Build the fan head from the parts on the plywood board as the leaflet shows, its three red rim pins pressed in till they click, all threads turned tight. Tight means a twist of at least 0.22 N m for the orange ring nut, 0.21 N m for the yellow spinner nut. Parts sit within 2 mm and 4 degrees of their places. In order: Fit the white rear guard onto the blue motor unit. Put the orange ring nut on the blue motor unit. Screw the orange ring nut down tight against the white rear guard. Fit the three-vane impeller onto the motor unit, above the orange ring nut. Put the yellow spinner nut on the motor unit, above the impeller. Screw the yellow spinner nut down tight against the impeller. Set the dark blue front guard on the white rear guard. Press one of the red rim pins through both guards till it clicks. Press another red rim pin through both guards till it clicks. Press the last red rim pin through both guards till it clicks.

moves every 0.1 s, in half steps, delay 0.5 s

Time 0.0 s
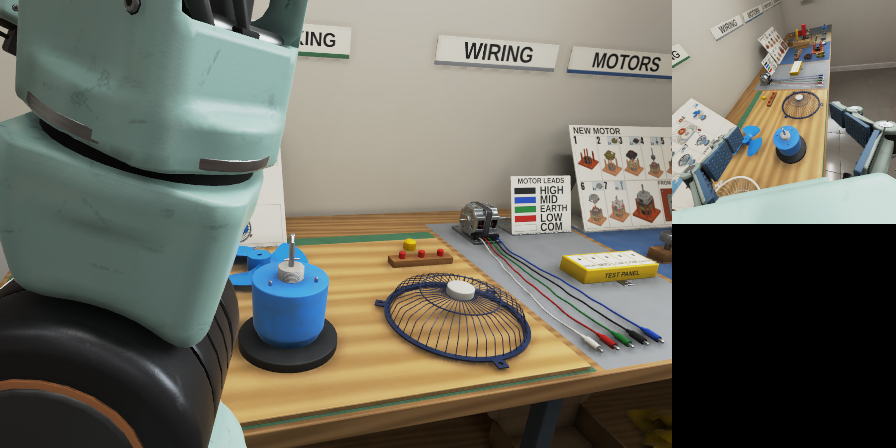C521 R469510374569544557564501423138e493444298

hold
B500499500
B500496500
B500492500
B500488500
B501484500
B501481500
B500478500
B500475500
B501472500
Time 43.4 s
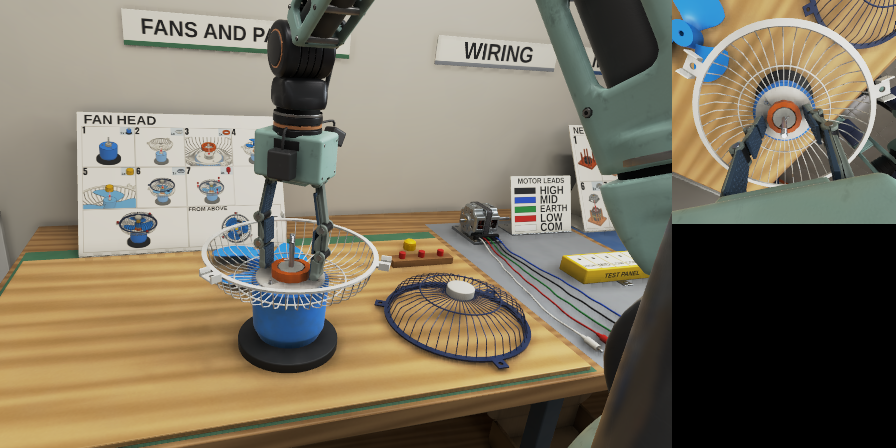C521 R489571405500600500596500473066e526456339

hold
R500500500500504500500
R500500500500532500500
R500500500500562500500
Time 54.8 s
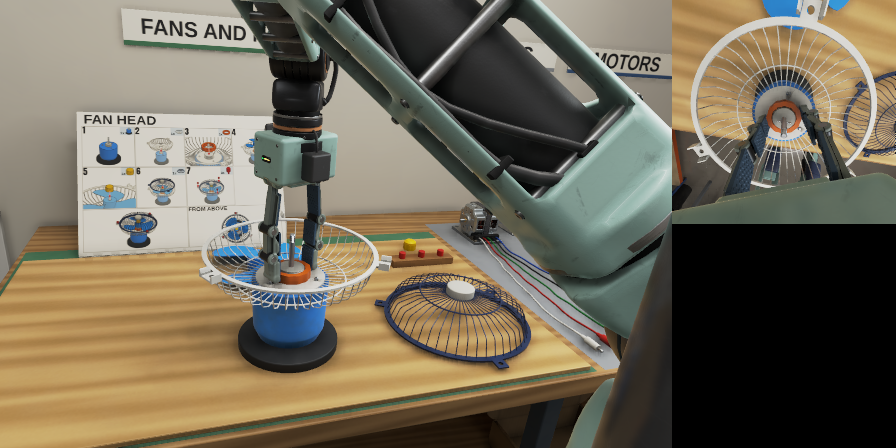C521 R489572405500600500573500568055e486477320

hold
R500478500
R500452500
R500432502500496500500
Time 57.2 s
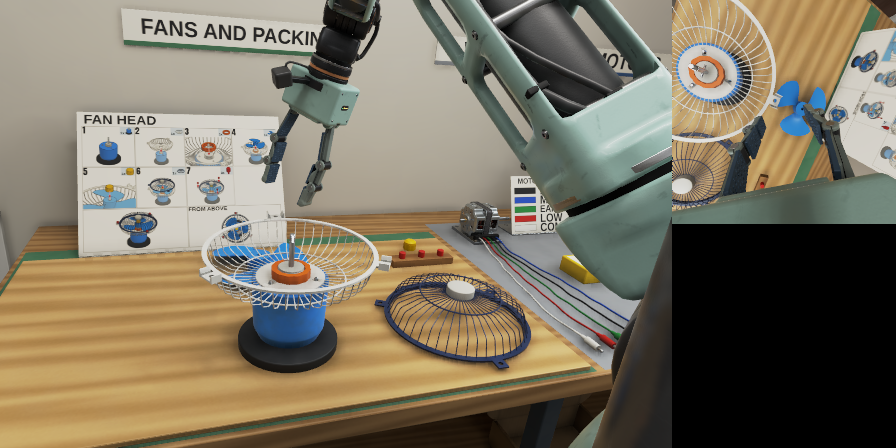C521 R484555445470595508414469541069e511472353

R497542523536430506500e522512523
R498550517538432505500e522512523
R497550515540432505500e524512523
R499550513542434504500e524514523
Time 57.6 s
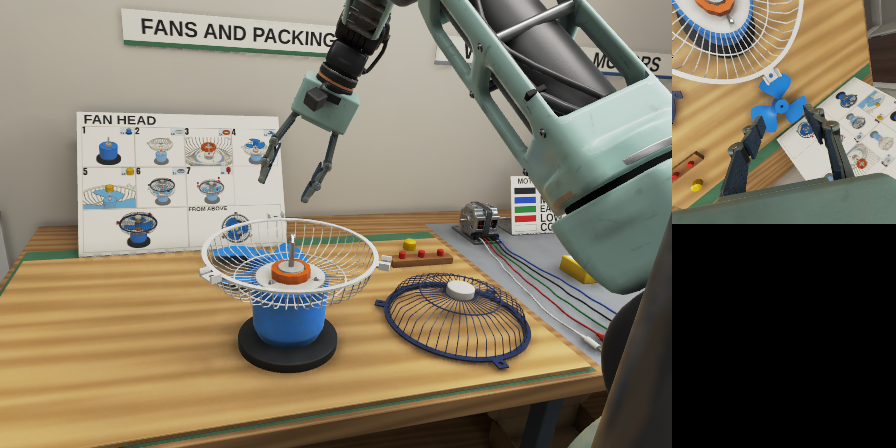C521 R483558454460591509409462483069e517476362

R497552513542436504500e525520525
R495554514540440505500e524526529
R491552513536448504500
R484546510523468501500
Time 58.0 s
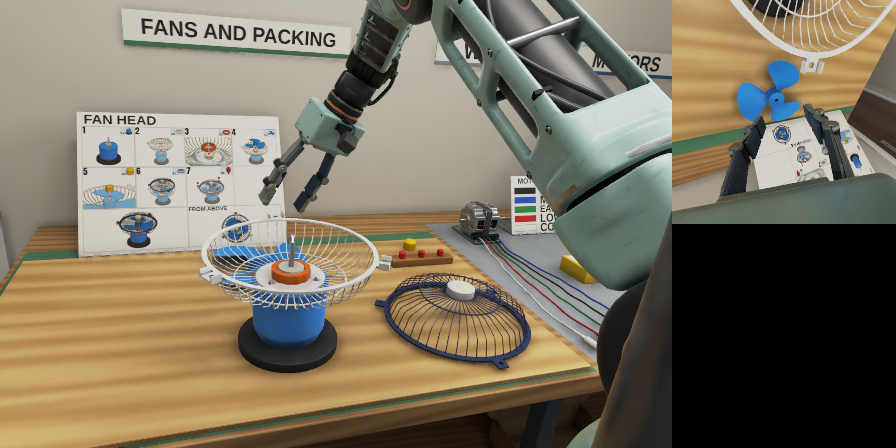C521 R482569459451587511434472430069e522480368

R479536507510486500500
R486520503
hold
hold
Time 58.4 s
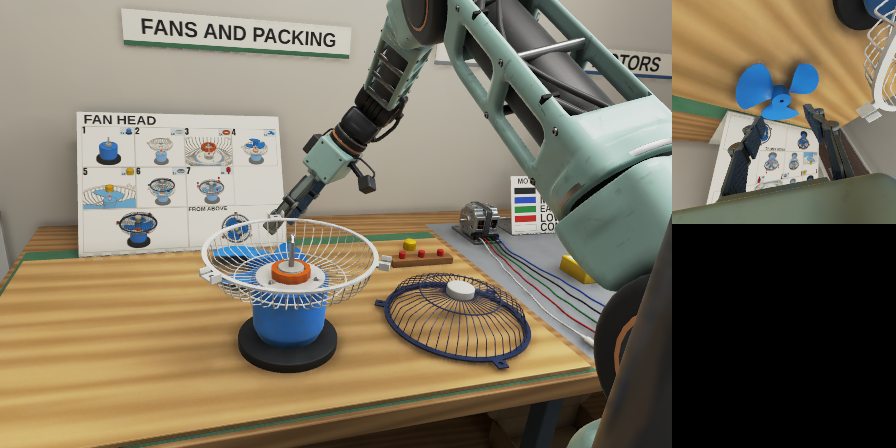C521 R481580462443582512473496404069e527485374

hold
R490510502
R482522502
R476532504
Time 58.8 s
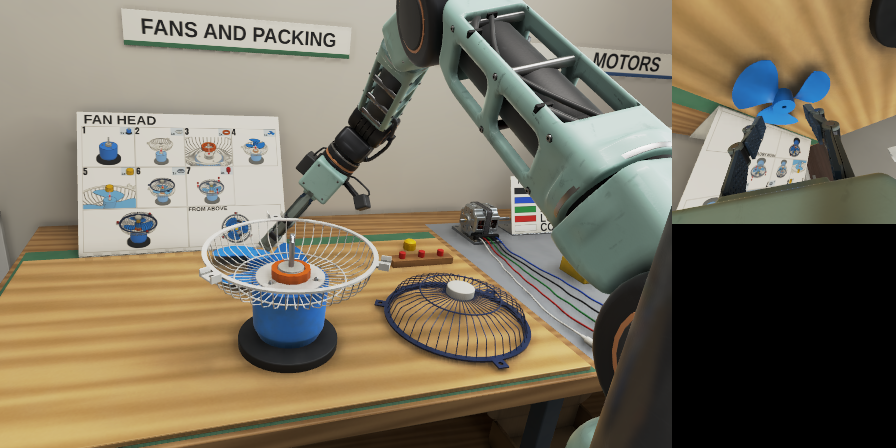C521 R478586462443581512479500402069e527489376

R476532504
R478528503
R484520502
R492512502
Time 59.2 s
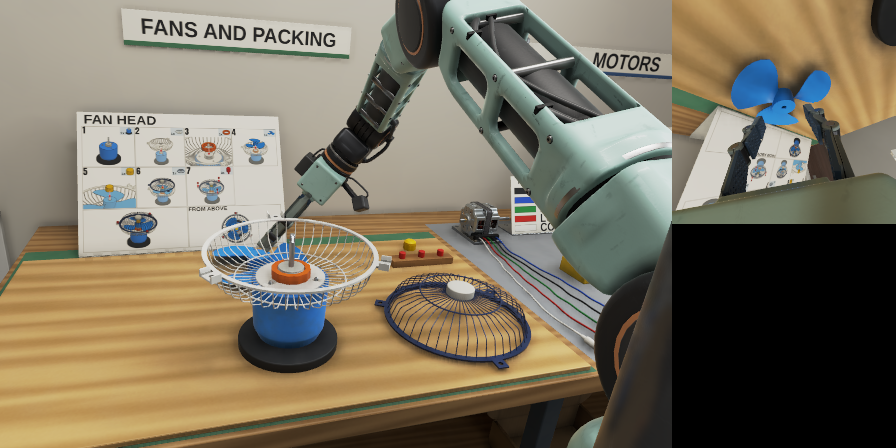C521 R476588463443581512479500402069e526491377

R498504500
hold
R500498500500500502460
R500500500500500502460
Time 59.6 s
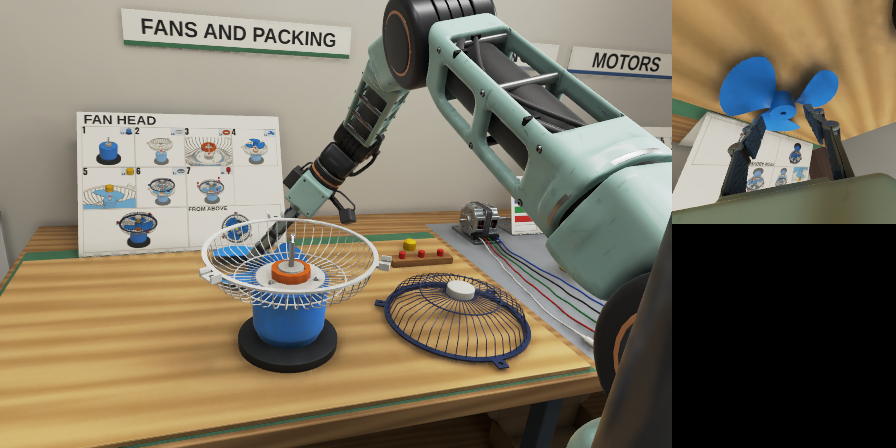C521 R472594464443581512479500402069e524495378

R500500500500500500460
R500500500500500500460
R500500500500500500460
R502500500500500500490
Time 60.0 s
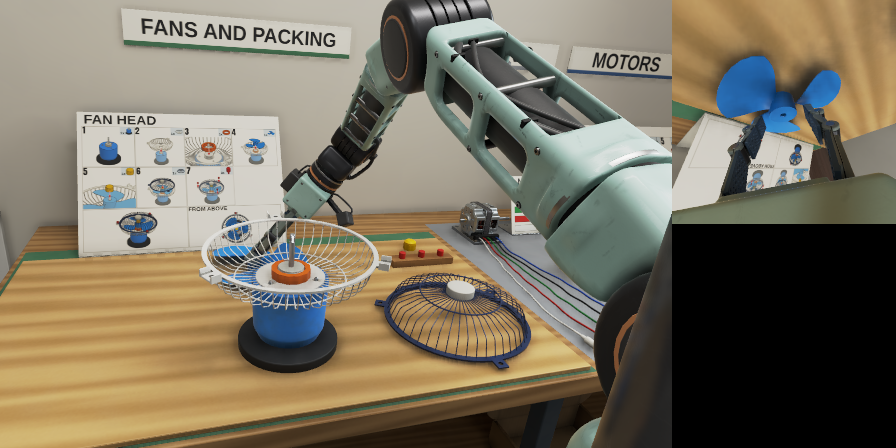C521 R471594464442581512479500402068e524496379

R500500500500500500490
R500500500500500500490
hold
hold
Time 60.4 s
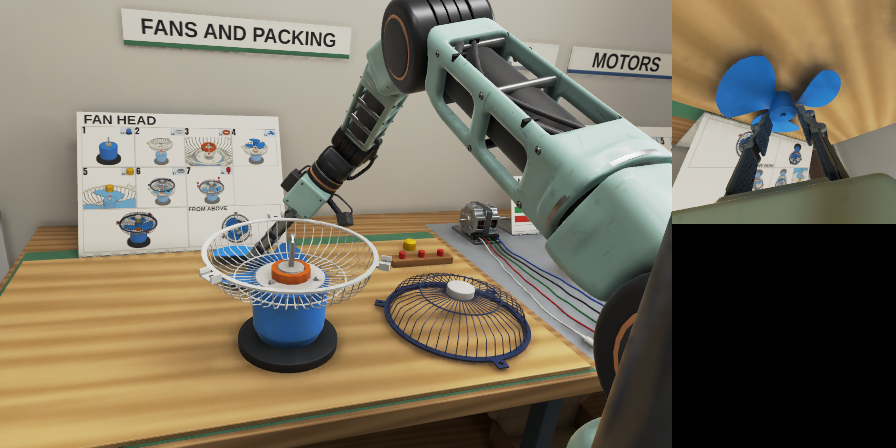C521 R471594464442581512479500402045e524496379

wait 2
R500478500
R498454500
R497428503
R491416506e494474483
R488408509e492478483
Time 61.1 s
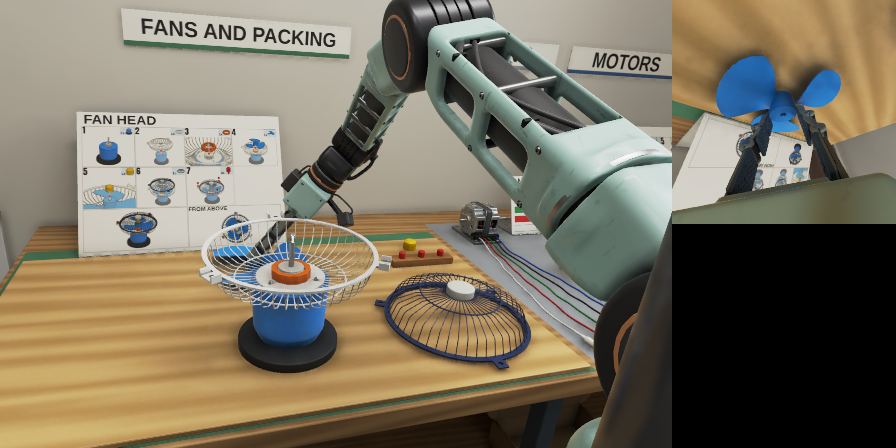C521 R471594464442581512479500402045e524496379

R484400510
R486398510
R488402503
R494412483
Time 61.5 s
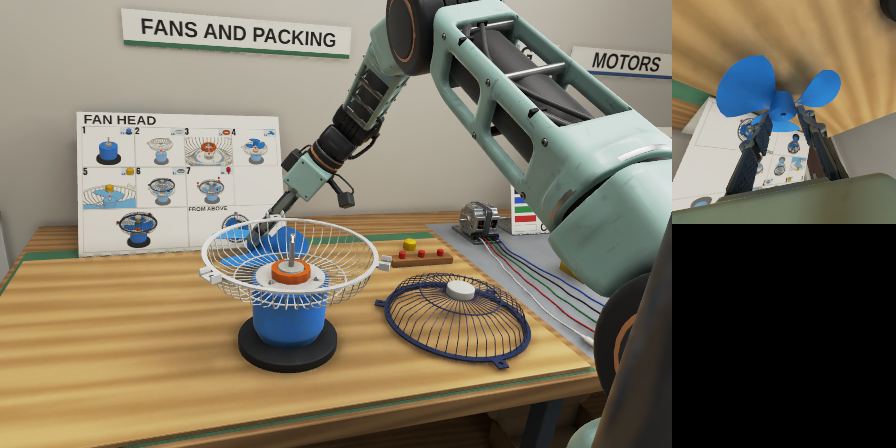C521 R471580464442581512479500402045e524490375

R503418462
R516444439
R526470420e509420428
R531488406e512424423
